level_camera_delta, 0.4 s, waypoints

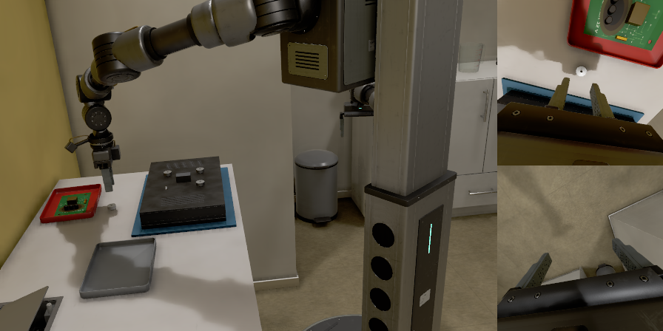R 385 620 1815, 0 100 0, -99 0 12, 110. L -441 563 1319, 1 100 0, -17 0 99, 38. Base. Camera 645, -2 37 93, 100 6 0

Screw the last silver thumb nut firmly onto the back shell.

R500500500 L495539498500437501500 B500500500
